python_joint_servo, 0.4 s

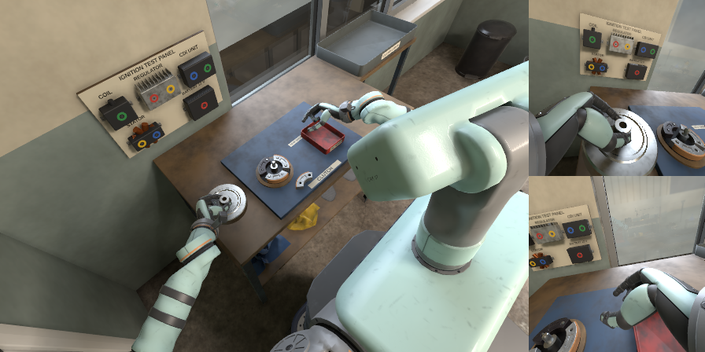R joints 15 55 0 124 63 -58 96, 525 -258 902, 34 74 -58, 91 -42 0, 20, tips 12 17 104, 13 62 105, 5 37 62. L joints 44 68 -44 127 43 -43 122, 506 110 894, 12 -81 -57, -99 -15 0, 11, tips 12 -22 104, 12 -55 105, 6 -37 53. Torso joints 175. Base. Camera 124 232 1529, 46 -33 -82, -68 -73 -9
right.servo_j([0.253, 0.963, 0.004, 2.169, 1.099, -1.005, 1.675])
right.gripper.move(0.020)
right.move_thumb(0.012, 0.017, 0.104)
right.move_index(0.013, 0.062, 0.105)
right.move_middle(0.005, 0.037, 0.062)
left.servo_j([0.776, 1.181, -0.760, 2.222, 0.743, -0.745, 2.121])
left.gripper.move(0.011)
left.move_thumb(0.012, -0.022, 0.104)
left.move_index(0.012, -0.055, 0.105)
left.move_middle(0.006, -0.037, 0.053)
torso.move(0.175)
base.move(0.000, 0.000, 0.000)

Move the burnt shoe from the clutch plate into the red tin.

right.servo_j([0.444, 1.013, -0.189, 2.014, 1.381, -0.903, 1.317])
right.move_index(0.012, 0.062, 0.105)
right.move_middle(0.005, 0.036, 0.062)
left.servo_j([0.776, 1.184, -0.759, 2.224, 0.744, -0.745, 2.122])
left.gripper.move(0.000)
left.move_thumb(0.018, -0.050, 0.092)
left.move_index(0.018, -0.027, 0.092)
left.move_middle(0.006, -0.038, 0.052)
